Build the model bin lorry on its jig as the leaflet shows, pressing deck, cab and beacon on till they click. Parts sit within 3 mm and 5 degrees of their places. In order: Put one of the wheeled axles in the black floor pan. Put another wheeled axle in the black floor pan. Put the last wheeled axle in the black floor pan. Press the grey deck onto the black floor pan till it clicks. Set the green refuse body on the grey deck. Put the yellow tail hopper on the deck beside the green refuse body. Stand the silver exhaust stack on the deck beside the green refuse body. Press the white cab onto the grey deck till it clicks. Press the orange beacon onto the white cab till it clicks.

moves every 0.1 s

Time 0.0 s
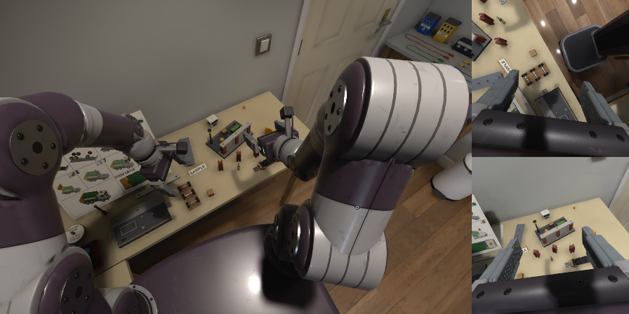C557 R519631361467549580591496540094e534540288 L457650330529596504484509402094e443544281

R500499499500500500480 L500499499
R491503497500492496500 L491500495500500501500
R476508495500480490500 L477502488501501503500
R467512492501471485500 L462504480502502505500
R465514488502468483500 L450505475503502508500
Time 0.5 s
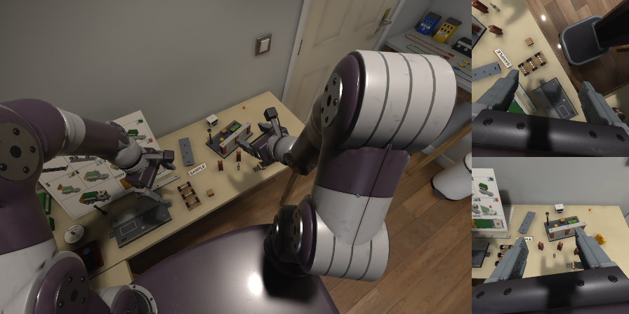C557 R509635359453555568573482566074e534540291 L446651324524597505482510402094e440543277

R467515485503466483500 L441506471504503511500
R470515483504466484500 L438506469504504513500
R474516482505466485500 L437507469503504514500
R478517482506465485500 L437506469503504516500
R482518482506465485500 L437506469503504517500
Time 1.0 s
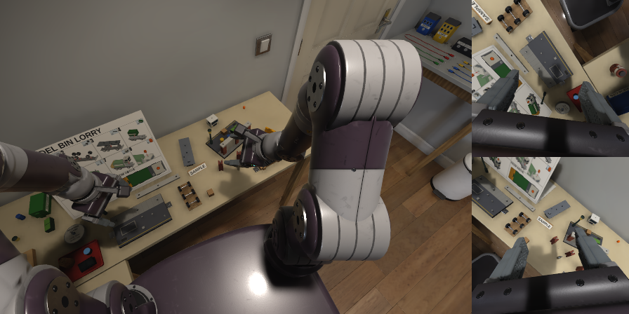C557 R495644351437568538513461591074e532542300 L413654309502599512473512405094e432541268

R485517482506466486500 L437506470503504517500
R488517482507466487500 L436506470503504516500
R491517483508465488500 L437505469502504515500
R494517484509465488500 L441505469501503514500
R496517485509466489500 L446504472501503512500
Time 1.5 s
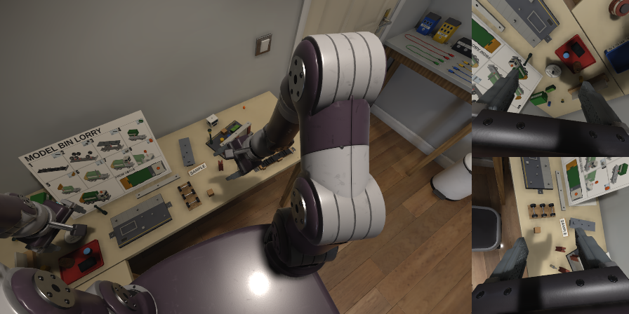C557 R490654342440580509448453571074e529545308 L382658294478596517464508407094e423542263

R499517487509466489500 L454502476501502509500
R501517489509466490500 L463501480500501506500
R502517492509465491500 L476501485
R504516493509465492500 L489501491
R505516496510465492500 L497500495501500501500
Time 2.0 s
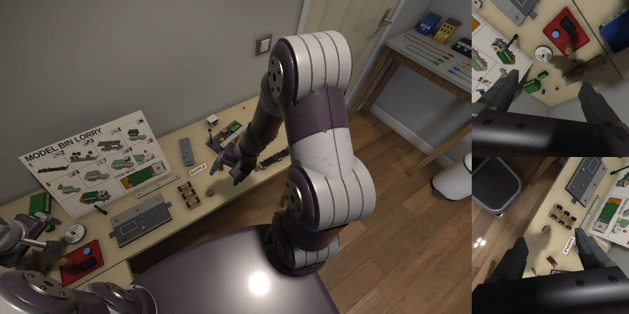C557 R490663337456589489411458515074e524549316 L369659287472594518462506408094e417545259

R505516498510465493500
R505515500510465493500
R504514503510465493500
R503514505509465494500
R503514506509465495500
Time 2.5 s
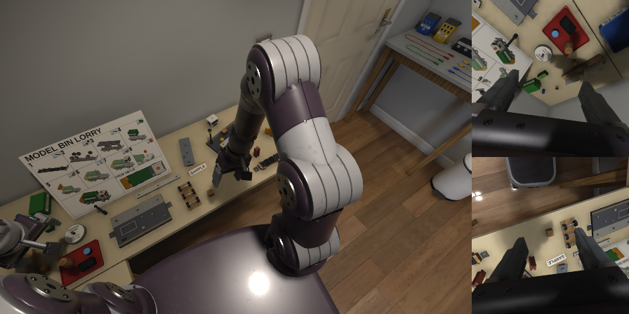C557 R492672339477596484418472450074e517553321 L368659287471594518462506408094e417546259

R502514508509464495500
R501513510509464495500
R499513512509465496500
R496512513509464497500
R494512514509464497500
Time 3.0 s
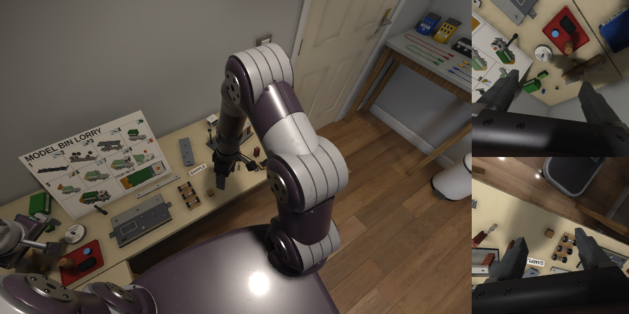C557 R491679345494599490468488406074e509559325 L368659287471594518462506408094e417546259

R493512514509464497500
R491512514508464497500
R488512514508464497500
R485512515508464497500
R483512514508464497500
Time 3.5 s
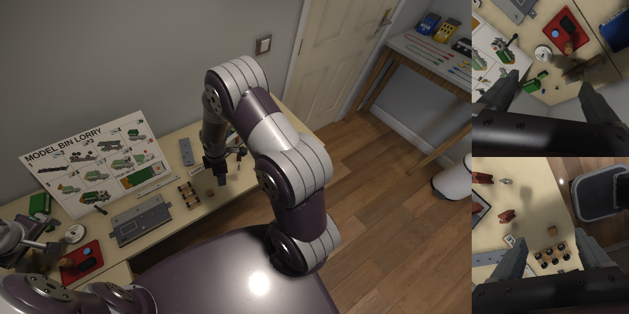C557 R485686353502600502527501404074e500566327 L368659287471594518462506408094e417546259

R481512513507464498500
R479512512507464498500
R477512511507464498500
R476513509507464498500
R474514507507464498500
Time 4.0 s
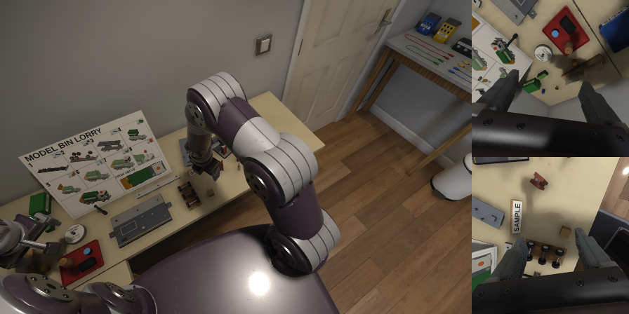C557 R471694360500599517586508449074e492574327 L369659287471594518462506408094e418546259

R472514504507463497500
R471513502506463497500
R470514501506464498500
R469515499506464498500
R469516495506463498500
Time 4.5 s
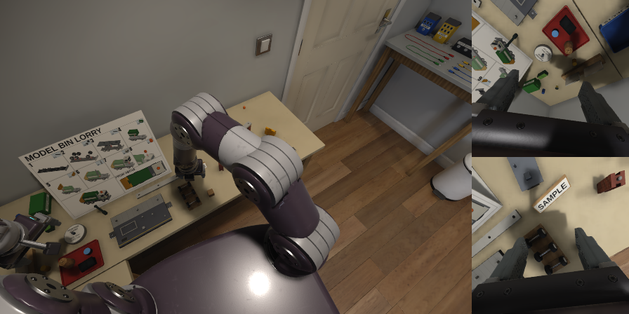C557 R455702360492596525599505516074e483583325 L369659287471594518462506408094e418546259

R470514493506465498500
R474513493505469498500
R482509494503479499500
R493504497501491500500
hold
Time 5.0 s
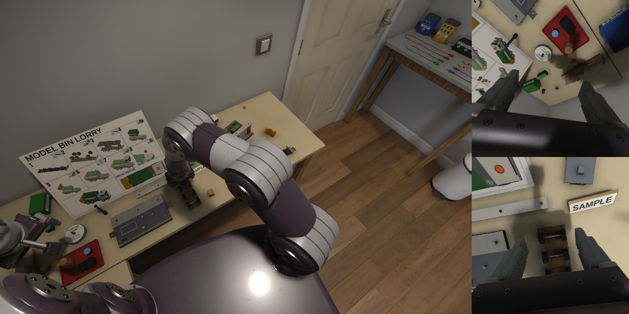C557 R445707358484595526585500552074e479591323 L369659287471594518462506408094e418546259

R502499500
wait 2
R502499499
R503498499 L502498499
hold
R502499499
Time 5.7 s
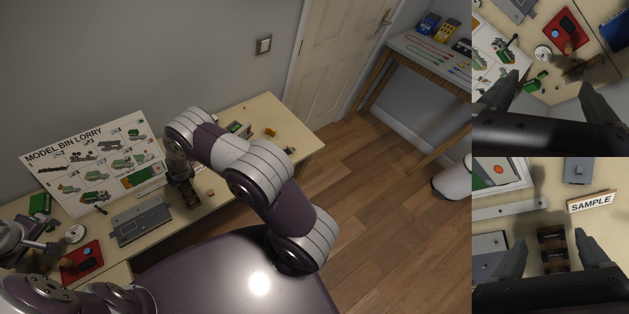C557 R445707358484595526585500552074e479590323 L369659287471594518462506408094e418546258

hold
hold
R501509499
R501519498 L502499499
R501525498
R500524499
